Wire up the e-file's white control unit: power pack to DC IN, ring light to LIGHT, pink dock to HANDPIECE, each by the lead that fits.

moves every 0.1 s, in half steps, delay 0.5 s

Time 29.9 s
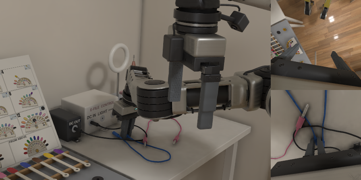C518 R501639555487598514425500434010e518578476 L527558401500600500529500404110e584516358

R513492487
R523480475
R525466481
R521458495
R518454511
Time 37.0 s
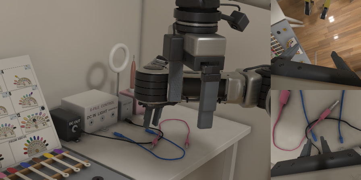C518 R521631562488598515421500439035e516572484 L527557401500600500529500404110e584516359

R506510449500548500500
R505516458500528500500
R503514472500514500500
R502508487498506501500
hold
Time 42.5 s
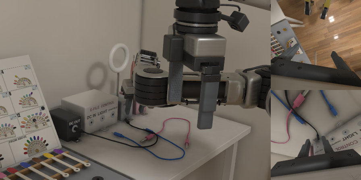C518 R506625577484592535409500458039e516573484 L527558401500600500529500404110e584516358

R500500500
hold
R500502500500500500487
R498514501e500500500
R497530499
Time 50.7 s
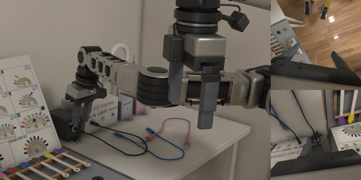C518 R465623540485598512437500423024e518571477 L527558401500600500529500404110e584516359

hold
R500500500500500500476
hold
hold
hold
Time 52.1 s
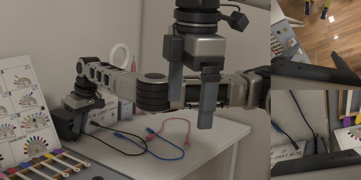C518 R464630541485598512437500423011e517575478 L527558401500600500529500404110e584516359

R501500497501500504500
R503500497
hold
R503500497499500498500
hold
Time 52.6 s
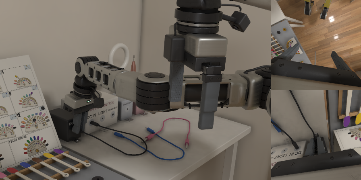C518 R464630541486598511437500423011e517575480 L527558401500600500529500404110e584516358

hold
R503500497499500498514
hold
hold
hold
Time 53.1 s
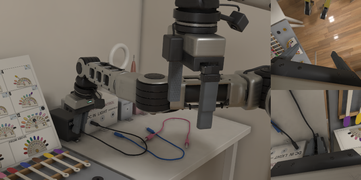C518 R464630541485598512437500423011e517575478 L527558401500600500529500404110e584516359

R500496500500500500504
R506480498
R518464498500502500511
R542458505500506500500
R567464517500510500500e508476474
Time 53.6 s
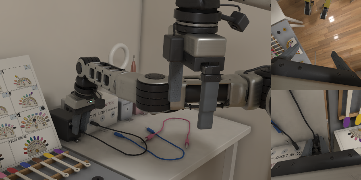C518 R465630541486598512437500423025e518575478 L527558401500600500529500404110e584516358

R583482531500514500500e505482484
R586498542500514500500e501492497
R587506548500514500500e498500507
R587506550500514500500e496498514
R587506550499514498500e495498521
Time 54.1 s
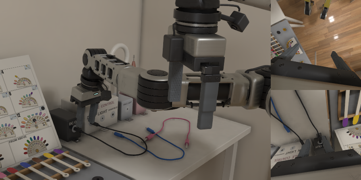C518 R469624541486598512435500424040e518572475 L527558401500600500529500404110e584516359

R587508550499514498500e493502528
R584510547499514498500e492504532
R581514544500512500500e493504534
R570518537502510499500e495506534
R555520530501508497500e496510531
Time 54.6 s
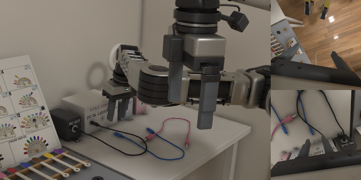C518 R495622553487598514425499434040e518569475 L527558401500600500529500404110e584516359

R538518519499506498500e497508522
R527516512
R515508506
hold
hold
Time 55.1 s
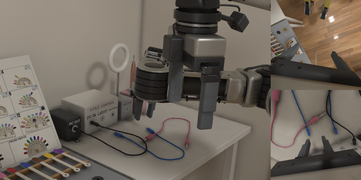C518 R516626565489598516418500443040e517570484 L527558401500600500529500404110e584516358

R501514497500500500492
R504530494500498500487
R504536494
R505534496501498502500
R503528497
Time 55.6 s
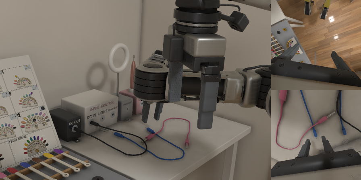C518 R521629567490598515417500444040e516571488 L527558401500600500529500404110e584516359

R500518500
R498510501
R500506500
hold
hold
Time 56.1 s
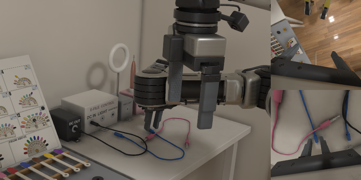C518 R522636566489598515418500443027e516575487 L527558401500600500529500404110e584516359

R500500500499500498473
hold
hold
hold
hold
hold
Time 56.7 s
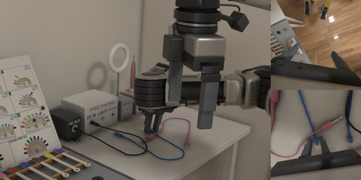C518 R522639566489598516418499443027e516577487 L527558401500600500529500404110e584516359

R488498515500496500500
R477496531500490500500
R468498549500486500500
R465496559501482502500
R467486558501478502500
R473476552502476499500
R480466539502478499500
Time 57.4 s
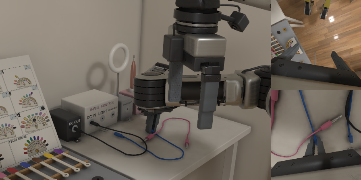C518 R522639567489598515418500443010e516577488 L527558401500600500529500404110e584516359

R483462529501482502500
R484476522
R484492516
R488498508500500500500
hold
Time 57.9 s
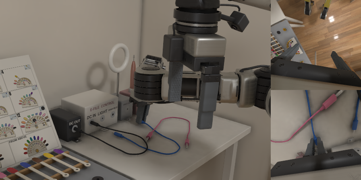C518 R513636582487598513430500428010e516577503 L527558401500600500529500404110e584516359

hold
hold
hold
hold
hold
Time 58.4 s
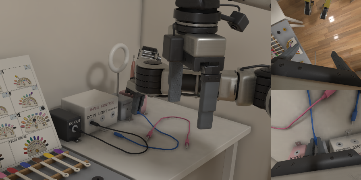C518 R508630587485598512436500423010e517574509 L527558401500600500529500404110e584516359

hold
hold
hold
hold
hold
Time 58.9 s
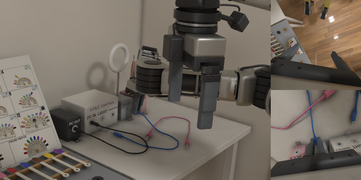C518 R508630587485598512436500423010e517574509 L527558401500600500529500404110e584516359

R495500504
R491500510503498501500
R487500513e501494510
R487500511501500502500
R490500508
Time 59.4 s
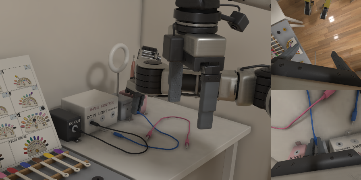C518 R508630587485598512436500423010e517574509 L527558401500600500529500404110e584516359

hold
hold
hold
hold
hold
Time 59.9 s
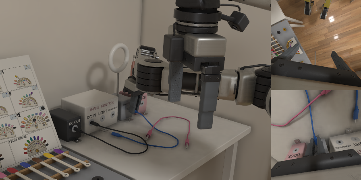C518 R506630589485598512437500422010e518574510 L527558401500600500529500404110e584516359

R493500505
R487500511503500501500
R484500514
R482500515
R485500512
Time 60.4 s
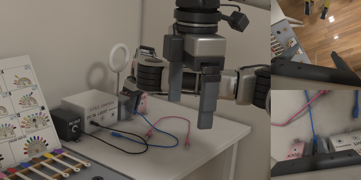C518 R506630590484598513437500422010e518574511 L527558401500600500529500404110e584516359

hold
hold
R495500504503500503500
R501500497
R503500497501500502500
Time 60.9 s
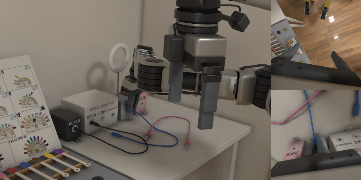C518 R504630591485598512437500422010e518574512 L527558401500600500529500404110e584516358

hold
hold
R501500497499500498515
hold
hold
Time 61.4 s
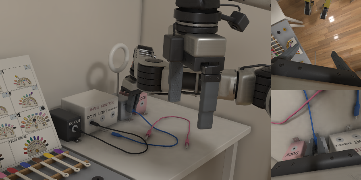C518 R504630591484598513437500423010e518574512 L527558401500600500529500404110e584516359

R502500499
R503490497
R506472492
R504460475500498500514
R497460448500496500500
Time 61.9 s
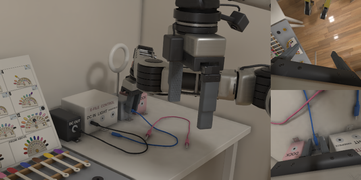C518 R504630590485598513437500423025e518574511 L527558401500600500529500404110e584516359

R484472429499494498500
R468490420497490499500
R457502420500490500500
R457512420500492500500e500504428
R463516428499494498500e503502442
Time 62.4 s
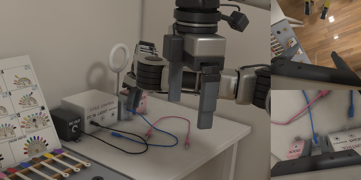C518 R505625588485598513437500422039e517571509 L527558401500600500529500404110e584516359

R472520442499494498500
R481520456
R488516470
R494510483
R497504492
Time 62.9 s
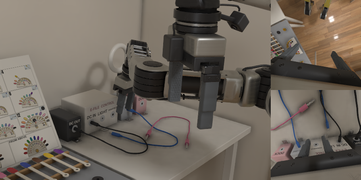C518 R497622567484598511443500418039e516571489 L527558401500600500529500404110e584516359

hold
R500500500
hold
R503508501498496501483
R507520502498488501500
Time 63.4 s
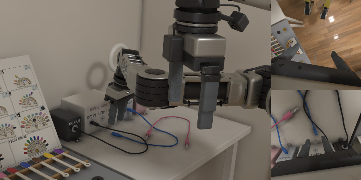C518 R492627556484598511445501416039e517573480 L527558401500600500529500404110e584516359

R509528501500488500500
R504532501
R499532498
R499530498
R501524496500498500497
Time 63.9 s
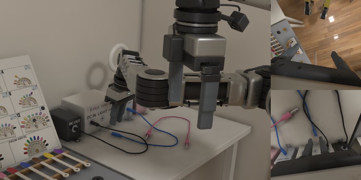C518 R492627556484598510447500415023e517573480 L527558401500600500529500404110e584516359

R501516496500498500497
R501512496
R501508497
hold
hold
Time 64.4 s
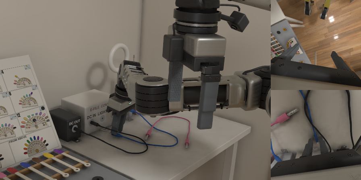C518 R493636556483598509451500413022e517577480 L527558401500600500529500404110e584516359

R500500500500500500481
hold
hold
hold
hold
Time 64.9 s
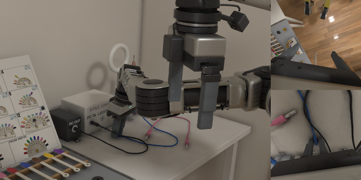C518 R493639555483598509452500412019e517579479 L527558401500600500529500404110e584516359

hold
R500480506500508500500
R496462514500516500500
R487460524500522500500
R479468531500524500500
R476482527501516502500
R479494520501506502500
R489500510
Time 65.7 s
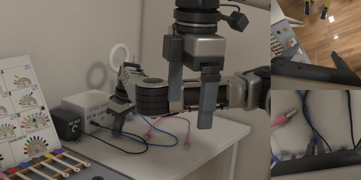C518 R493636556484598510448500414010e517578480 L527558401500600500529500404110e584516359

hold
hold
hold
R493500505
R488500508
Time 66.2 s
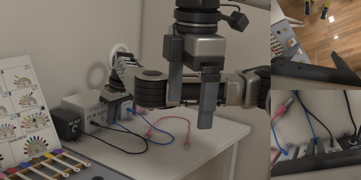C518 R488630562485598512437500422010e516575486 L527558401500600500529500404110e584516359

R487500511
R487500511e499494511
R492500507
hold
R495500504
hold
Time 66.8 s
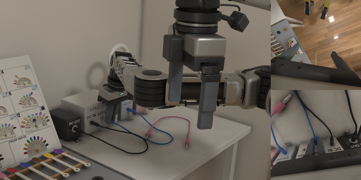C518 R487630563485598512437500422010e516575487 L527558401500600500529500404110e584516359

hold
R493500505
R488500508503502501500
R483502512
R482502515
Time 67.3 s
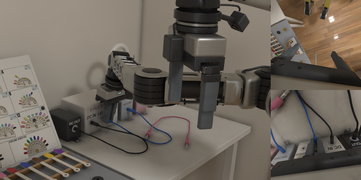C518 R485630564485598512437500422010e516575489 L527558401500600500529500404110e584517359

R484502514
hold
hold
R495502504503500503500
R501500497
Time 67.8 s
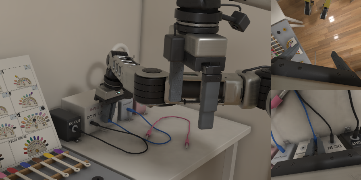C518 R484630565486598512436500423010e516575491 L527558401500600500529500404110e584517359

R503500497501500502500
hold
hold
R501500497499500498515
hold
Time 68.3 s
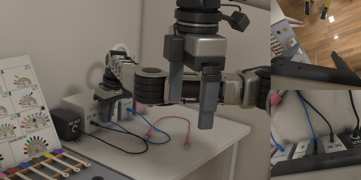C518 R484630566486598512437500423010e516575491 L527558401500600500529500404110e584517359

R502500499
hold
R506488498500496500505
R513466494500492500500
R526454489498472501510
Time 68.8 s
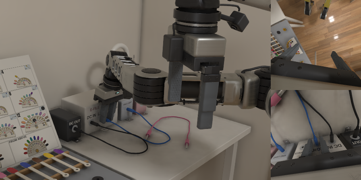C518 R484630565486598512437500423025e516575490 L527558401500600500529500404110e584517359

R544462487500440500500
R552480486500418500500e501474497
R551496489500410500500e501478508
R550504491500406500500
R548508492500404500500
R551508493500406500500
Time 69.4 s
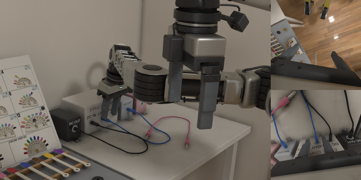C518 R487624564484598510445500417040e516572489 L527558401500600500529500404110e584517359

R552510492499406498500
R556514491499414498500
R561522492500428500500e499510511
R555524494500446500500
R542520494500466500500
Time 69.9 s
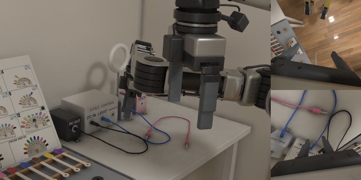C518 R500622561481598497517500401040e516568492 L527558401500600500529500404110e584516359

R526514495500482500500
hold
hold
R500500500
hold
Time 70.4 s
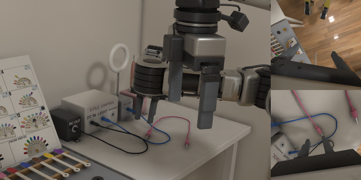C518 R516627559489598484583500444040e516571496 L527558401500600500529500404110e584516359

R501508502502500499494
R501520504
R501532504500500500497
R501536502
R503532501
R501520502
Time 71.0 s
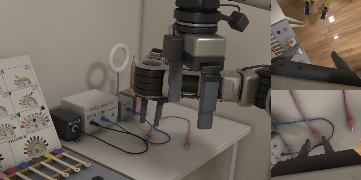C518 R520629558490598483587500451040e516572496 L527558401500600500529500404110e584516359

R500512500
R500508500
R500504500
R500502500
R500500500500500500469
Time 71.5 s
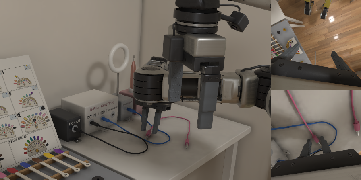C518 R520636559491598483587500451031e516576497 L527558401500600500529500404110e584516359

hold
hold
hold
hold
hold
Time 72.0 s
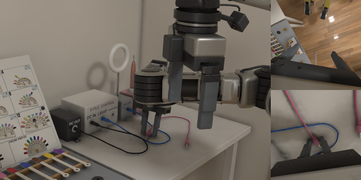C518 R520638559491598483587500451031e516577497 L527558401500600500529500404110e584516359

R498478501500518500500
R494458502500540500500
R486458503499560503500
R477470506495576504500
R472484510496586506500
R468494511496590508500e500482483
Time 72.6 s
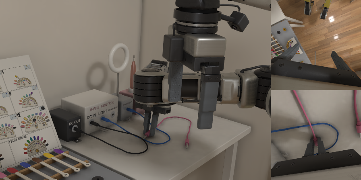C518 R520638559490598484586500450012e516577497 L527558401500600500529500404110e584516359

R466500512497590510500e501484478
R467500514499588509500e502486468
R469500515501588508500
R469500515503586508500
R467502520503574508500
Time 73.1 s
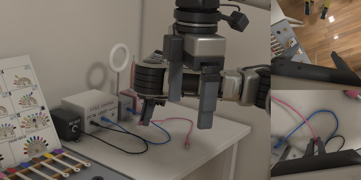C518 R515630560480597490544500410012e516571495 L527558401500600500529500404110e584516359

R462504526502558506500
R469506526501536502500
R476506521500516500500
R487502511501506502500
R497500503
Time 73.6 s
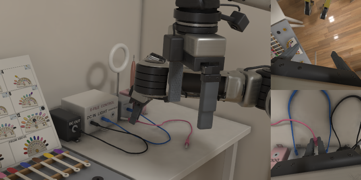C518 R506630565472595514457500410012e516569487 L527558401500600500529500404110e584517359

R500500500
hold
hold
R495498504499500496500
R490498508498500494500
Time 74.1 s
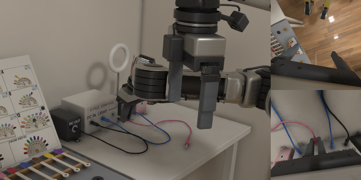C518 R499631570474594521437500423012e516571487 L527558401500600500529500404110e584517359

R489498510
R489500510
R492500507
hold
hold
hold
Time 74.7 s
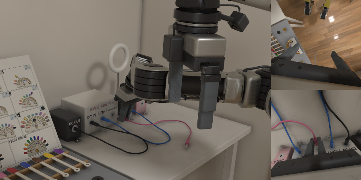C518 R498631571477595520437501423012e516571488 L527558401500600500529500404110e584517359

R492500507
R485500512501500502500
R482500515
R478500516
R479500518
R476500521
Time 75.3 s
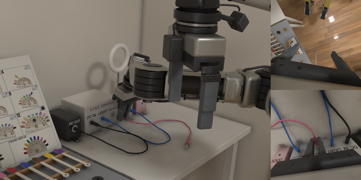C518 R496631572477595520437501423012e516571490 L527558401500600500529500404110e584517359

R482500515e500492513
Re500492506
hold
hold
R495500504501500502500
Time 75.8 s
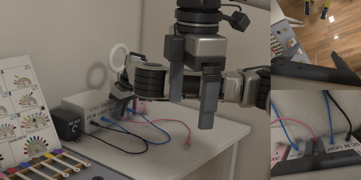C518 R493631575477595519437500423012e516572493 L527558401500600500529500404110e584517359

R501500497
R503500497
hold
hold
R503500497499500498513
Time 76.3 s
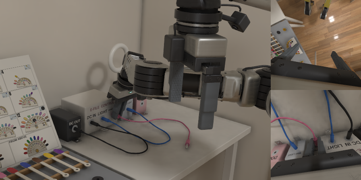C518 R492631576477595519437500422012e516571495 L527558401500600500529500404110e584517359

hold
R499498498500500500500
hold
R504488499497502499505
R514468493496508495500
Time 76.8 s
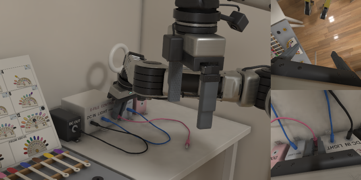C518 R492631576476595519437500422012e516571494 L527558401500600500529500404110e584517359

R530456488493526492510
R544462481488556489500
R552476478487578492500
R548490479492588496500
R545500482497592499500
